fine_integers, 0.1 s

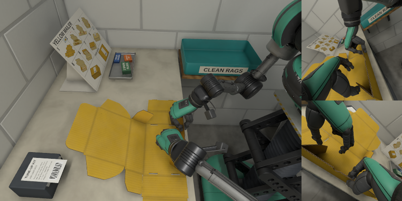R 440 -10 54, -13 -1 -99, 99 0 -13, 0, tips 15 31 123, 22 43 123, 6 43 123, -11 43 56, -22 42 51. L 481 105 77, 4 -16 -99, -28 95 -16, 55, tips 16 -11 125, 23 -82 126, 6 -82 125, -10 -40 66, -21 -39 60. Base. Camera 545 483 670, 2 -72 -69, -100 -4 2
44018,-1041,5437,-21606,-21570,1548,0,1511,3108,12295,2169,4252,12287,583,4282,12319,-1055,4296,5617,-2213,4214,5125,48085,10494,7669,-4519,30767,-2518,5540,1589,-1143,12470,2349,-8150,12555,623,-8215,12513,-967,-4024,6598,-2147,-3916,5976,0,0,0

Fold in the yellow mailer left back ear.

43947,-1122,4600,-21618,-21539,1659,0,2064,6898,10467,1666,2783,11424,286,2631,11078,-1076,4326,5607,-2145,4134,5181,51885,13948,9672,-5238,29822,-3668,5548,1566,-1138,12523,2345,-8137,12568,603,-8232,12579,-973,-3955,6601,-2134,-3920,5975,2,-4,-3
